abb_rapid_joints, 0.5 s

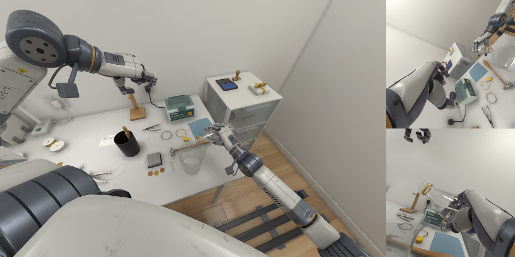R joints 31 26 -62 100 33 6 22, 503 113 161, 30 83 -46, 43 32 85, 29, tips 17 13 126, 20 62 123, 4 53 125, -12 55 121, -28 68 109. L joints 149 100 -112 135 -82 71 166, 400 328 397, 40 12 -91, -63 76 -18, 27, tips 16 -18 107, 16 -77 108, 6 -44 74, -10 -40 66, -21 -39 60. Torso joints 675. Base. Camera 122 30 633, 60 25 -76, 39 -92 0
T_ROB_R: MoveAbsJ [30.8,26.0,-62.1,100.1,32.5,5.6,21.9], vmax, fine, tool0;
T_ROB_R: g_MoveTo 29.4;
T_ROB_R: Set_thumb [16.7,12.9,126.4];
T_ROB_R: Set_index [20.3,62.0,123.4];
T_ROB_R: Set_middle [3.9,52.6,125.4];
T_ROB_R: Set_ring [-11.5,55.2,121.3];
T_ROB_R: Set_little [-27.5,67.5,108.8];
T_ROB_L: MoveAbsJ [149.1,99.6,-112.0,134.8,-81.7,71.3,165.6], vmax, fine, tool0;
T_ROB_L: g_MoveTo 27.4;
T_ROB_L: Set_thumb [15.8,-17.7,106.6];
T_ROB_L: Set_index [16.2,-76.7,107.8];
T_ROB_L: Set_middle [6.4,-43.5,74.0];
T_ROB_L: Set_ring [-10.0,-40.0,65.9];
T_ROB_L: Set_little [-21.0,-39.4,59.5];
Set_torso [675.1];
Set_base [0.0,0.0,0.0];

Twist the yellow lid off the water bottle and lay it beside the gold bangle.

T_ROB_R: MoveAbsJ [32.5,27.0,-63.6,100.2,30.5,5.8,20.2], vmax, fine, tool0;
T_ROB_R: g_MoveTo 8.8;
T_ROB_R: Set_thumb [17.7,47.4,115.9];
T_ROB_R: Set_index [19.3,35.0,117.4];
T_ROB_R: Set_middle [4.9,37.7,119.4];
T_ROB_R: Set_ring [-11.5,52.2,120.3];
T_ROB_R: Set_little [-27.5,66.5,108.8];
T_ROB_L: MoveAbsJ [149.1,99.7,-111.9,134.8,-81.7,71.4,165.6], vmax, fine, tool0;
T_ROB_L: g_MoveTo 27.5;
T_ROB_L: Set_thumb [15.8,-17.8,106.6];
T_ROB_L: Set_middle [6.4,-43.5,74.1];
T_ROB_L: Set_ring [-10.0,-39.9,65.9];
T_ROB_L: Set_little [-21.5,-39.1,59.7];
